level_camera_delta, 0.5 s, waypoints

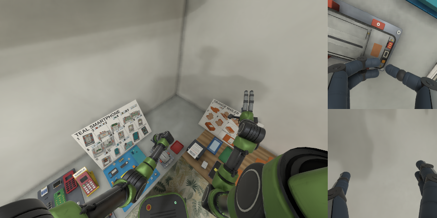R 469 433 456, 34 -19 92, -33 -94 -8, 126, tips 0 -75 146, 12 74 147, -12 74 147. L -56 913 416, -9 100 5, -86 -10 50, 9, tips 0 14 130, 12 -12 130, -12 -13 131. Base. Camera 1707, 0 73 68, 100 0 0

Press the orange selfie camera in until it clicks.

R500500500500500500500t500500500i500500500m500500500 L505511490486500474501t500500500i500500500m500500500 B500500500
